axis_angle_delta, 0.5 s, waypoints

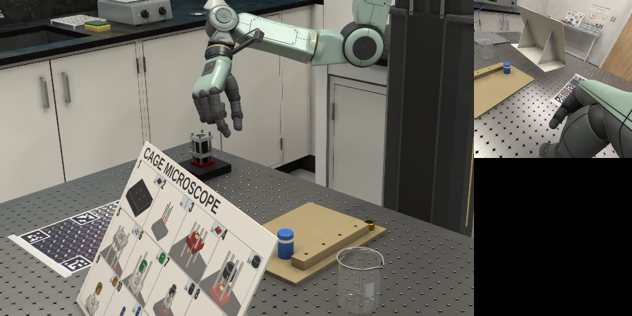R 479 -149 143, -9 34 -94, 97 26 0, 15, tips 19 32 148, 20 80 150, 8 53 89, -13 48 80. Camera 1519 1018 660, -63 -69 -36, -73 68 -3

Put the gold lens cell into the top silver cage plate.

position: -0.4 17.2 -3.0; rotation: -0.23 -0.16 0.96 31.7; gripper: 1.5; thumb: 0.0 -0.1 0.0; index: 0.0 0.0 0.0; middle: 0.0 0.0 0.0; ring: 0.0 0.0 -0.1
